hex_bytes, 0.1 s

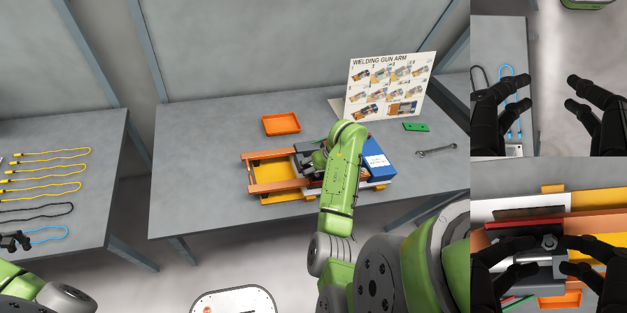R 294 698 431, -2 98 17, -99 0 -11, 26, tips 18 -21 130, 18 21 131, -18 20 131, -18 -20 130. L -568 621 115, 0 100 0, 15 0 -99, 45, tips 18 31 147, 18 -30 147, -18 -30 147, -18 30 147. Base. Head -9 54. Camera 804, 0 81 58, 100 0 0

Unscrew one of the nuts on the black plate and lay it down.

8087D280687C804AB7CAE800800800800800800800800800800800800800800800800800800A3A800800800800800800800800800800800800800800800800800
